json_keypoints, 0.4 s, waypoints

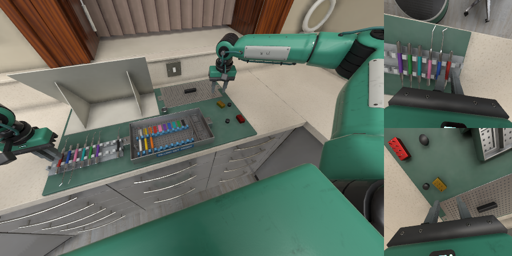R 635 -330 92, 12 -3 -99, 27 96 0, 42. L 499 367 60, 0 0 -100, 1 100 0, 15. Base. Camera 128 -24 501, 60 -20 -77, -31 -95 0
{"right": {"points": [620.8, -326.0, 211.5, 627.0, -360.1, 92.5, 643.5, -300.3, 92.4]}, "left": {"points": [498.9, 366.9, 179.6, 499.0, 384.5, 59.6, 498.7, 349.5, 59.5]}, "base": [0.0, 0.0, 0.000]}

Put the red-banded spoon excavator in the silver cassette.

{"right": {"points": [620.7, -326.0, 211.8, 626.8, -359.9, 92.8, 643.4, -300.1, 92.7]}, "left": {"points": [499.1, 365.5, 158.7, 500.1, 382.8, 38.7, 499.8, 347.9, 38.7]}, "base": [0.0, -0.1, 0.000]}
